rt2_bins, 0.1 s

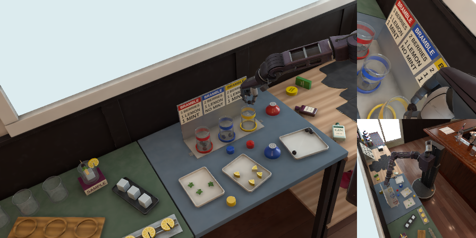R 611 -173 137, -1 0 -100, 97 22 -1, 6, tips 13 26 105, 13 52 106, 5 37 58, -9 34 52, -18 34 47. Base. Camera -58 633 966, 63 -44 -64, -66 -74 -14

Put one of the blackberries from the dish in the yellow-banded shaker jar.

0 129 128 121 128 128 128 255 128 128 128 128 128 128 128 128 128 128 128 128 128 128 128 128 128 128
